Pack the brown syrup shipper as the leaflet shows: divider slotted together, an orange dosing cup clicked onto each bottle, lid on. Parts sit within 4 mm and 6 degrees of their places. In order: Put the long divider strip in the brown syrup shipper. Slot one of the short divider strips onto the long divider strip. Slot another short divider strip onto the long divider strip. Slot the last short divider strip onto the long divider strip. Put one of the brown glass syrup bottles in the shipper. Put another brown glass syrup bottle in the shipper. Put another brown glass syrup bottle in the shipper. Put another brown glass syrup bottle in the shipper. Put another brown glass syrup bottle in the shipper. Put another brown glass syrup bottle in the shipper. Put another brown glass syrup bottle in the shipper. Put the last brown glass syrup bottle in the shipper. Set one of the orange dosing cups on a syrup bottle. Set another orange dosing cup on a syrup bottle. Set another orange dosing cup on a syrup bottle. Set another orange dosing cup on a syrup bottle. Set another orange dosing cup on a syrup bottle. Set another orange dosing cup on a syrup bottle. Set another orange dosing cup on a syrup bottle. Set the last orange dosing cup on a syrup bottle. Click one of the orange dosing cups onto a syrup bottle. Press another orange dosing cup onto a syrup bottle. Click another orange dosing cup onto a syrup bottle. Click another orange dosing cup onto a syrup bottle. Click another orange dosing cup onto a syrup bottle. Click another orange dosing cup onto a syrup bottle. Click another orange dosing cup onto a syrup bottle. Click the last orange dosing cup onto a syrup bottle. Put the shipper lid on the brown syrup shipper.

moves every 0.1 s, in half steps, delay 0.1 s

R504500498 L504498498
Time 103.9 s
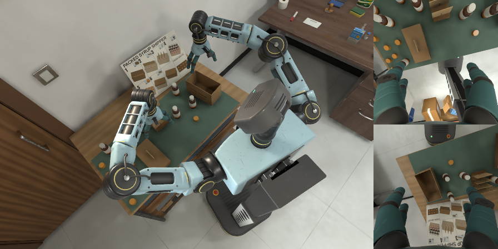C561 R497692438500600500412500452112t519434631i519566631m481566631r481434631e566653409 L442705362500600500587500548111t519566631i519434631m481434631r481566631e435645286

B501502504
B503507513
L500500498 B506515525
B509522537
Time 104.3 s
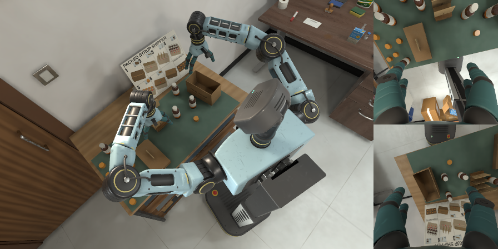C561 R490692437500600500414500448112t519434631i519566631m481566631r481434631e559653409 L438705358500600500586500552111t519566631i519434631m481434631r481566631e432645281

B511529549
B513535559
B514540567
B515542572
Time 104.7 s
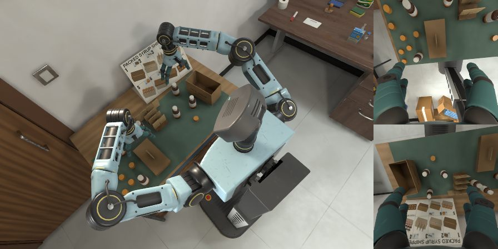C561 R453692422500600500424500435112t519434631i519566631m481566631r481434631e527653407 L415706336500600500576500566111t519566631i519434631m481434631r481566631e424645259

B516544575
B516546577
R504498498 B516545576
B515543573
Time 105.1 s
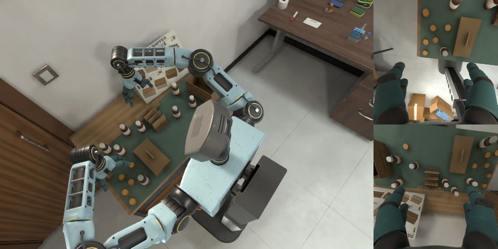C561 R415692397500600500439500421112t519434631i519566631m481566631r481434631e496652399 L395705305500600500561500579111t519566631i519434631m481434631r481566631e419645236

B514540568
B513535560
L508496503 B511529550
B509523540
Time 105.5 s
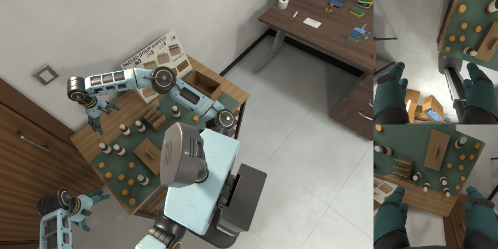C561 R384692365501600500455501411112t519434631i519566631m481566631r481434631e461652383 L382706271500600501544499590111t519566631i519434631m481434631r481566631e420645207

B506516528
B504509515
hold
hold
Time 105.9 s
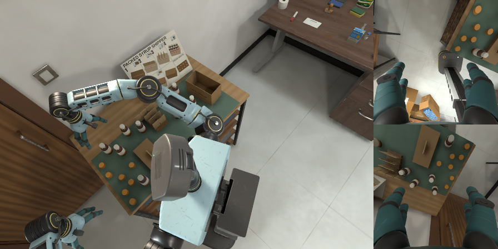C561 R374692352500600500462501408112t519434631i519566631m481566631r481434631e447652374 L379705259500600501538499593111t519566631i519434631m481434631r481566631e421645195

hold
hold
hold
hold
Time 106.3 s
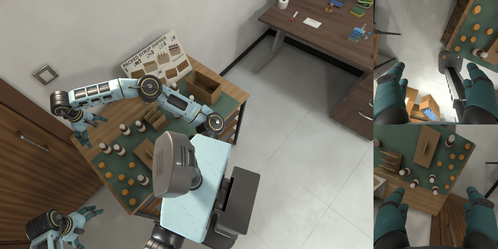C561 R375692353500600500462500408112t519434631i519566631m481566631r481434631e447653373 L379705259500600500538500592111t519566631i519434631m481434631r481566631e421645195

hold
hold
hold
R513502522500492500500t500512500i500488500m500488500r500512500 Lt500488500i500512500m500512500r500488500
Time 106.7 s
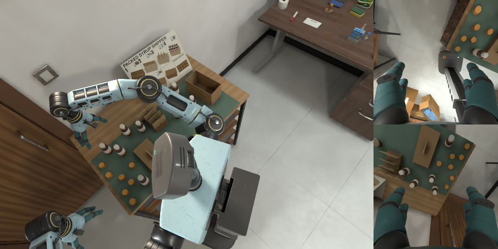C561 R374692353500600500462500408112t519434631i519566631m481566631r481434631e447653373 L379705259500600500538500592111t519566631i519434631m481434631r481566631e421645195

R521510541500482500500
R530522568500470500500t500511500i500489500m500489500r500511500 Lt500489500i500511500m500511500r500489500
R538536585500462500500t500510499i500490499m500490499r500510499 Lt500489499i500510499m500510499r500490499
R543546596500458500500t500511500i500490500m500490500r500510500 Lt500489500i500511500m500511500r500489500
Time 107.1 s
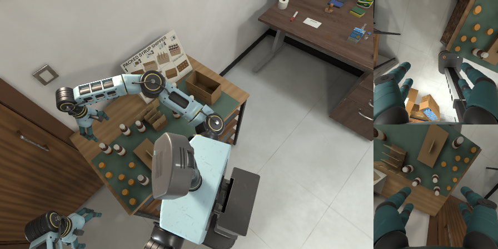C561 R378694361500600500474500404091t519447631i519554632m481554632r481446632e450653379 L379705259500600501538499592092t519554631i519446631m481446631r481554631e421645195

R543552598500456500500t500511500i500489500m500489500r500511500 Lt500489500i500511500m500511500r500489500
R543554596500456500500t500512500i500489500m500489500r500511500 Lt500488500i500512500m500512500r500488500
R543556596500456500500t500512500i500489500m500489500r500511500 Lt500488500i500511500m500511500r500489500
R543556596500456500500t500512500i500489500m500489500r500511500 Lt500488500i500511500m500511500r500489500
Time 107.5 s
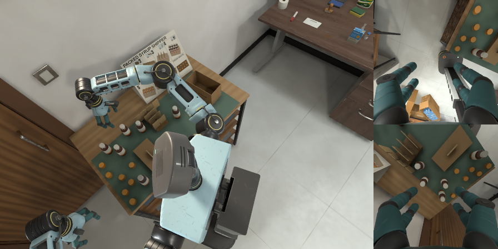C561 R385704378499600500501500400065t519461631i519542631m481542631r481458631e459657393 L379705260500600500538500592065t519539631i519458631m481458631r481542631e421645195

R543558596500458498500t500512500i500489500m500489500r500511500 Lt500488500i500512500m500512500r500488500
R543558596500458498500t500512500i500488500m500488500r500512500 Lt500488500i500512500m500512500r500488500
R543562596500458500500t500513500i500488500m500488500r500512500 Lt500488500i500512500m500512500r500488500
R541566596502456500500t500506500i500487500m500487500r500513500 Lt500495500i500512500m500512500r500488500
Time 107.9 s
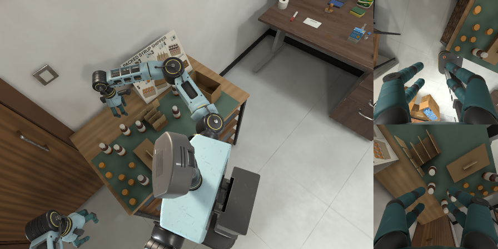C561 R393716398500600499531499405035t519477631i519528632m481528632r481472632e470665405 L379705260500600500538500592034t519523631i519473631m481473631r481527631e421645195

R541570594502456500500t500506500i500494500m500494500r500506500 Lt500495500i500506500m500506500r500494500
R541576592502458500500i500494500m500494500r500506500e535530524 Li500506500m500506500r500494500
R540582587502460500500t500504499i500495499m500495499r500505499 Lt500494499i500506498m500506498r500494498
R537588581502464500500t500508497i500488496m500488496r500512496 Lt500499500i500502500m500502500r500498500
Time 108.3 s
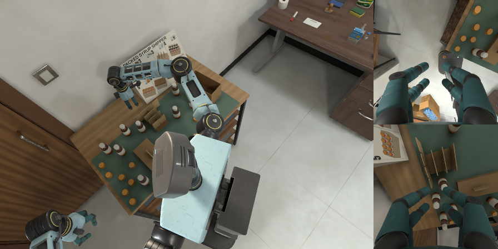C561 R400728413500600499553500415022t519483631i519520632m481520632r481480632e476670409 L379705260500600500538500592022t519518631i519480631m481480631r481520631e421645195

R532592570502468500500t500500499i500498500m500498500r500502500 Li500501500m500501500r500499500
R524590553500476500500t500498500
R516580536502484500500t500496502
R510560517502490502500t500498501
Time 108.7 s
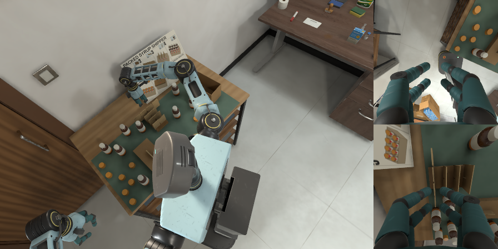C561 R405745425500600499568499426016t519484630i519516631m481516631r481484631e480677412 L379705260500600500538500592019t519518631i519482631m481482631r481518631e421645195

R505542505
R504522500
hold
hold
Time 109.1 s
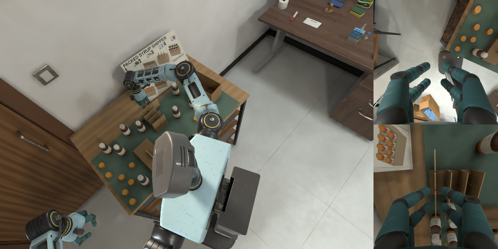C561 R406752427500600500570500429018t519483631i519517631m481517631r481483631e480680412 L379705260500600500538500592019t519518631i519482631m481482631r481518631e421645195

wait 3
R502496496 L502498496
L504498497
hold
hold
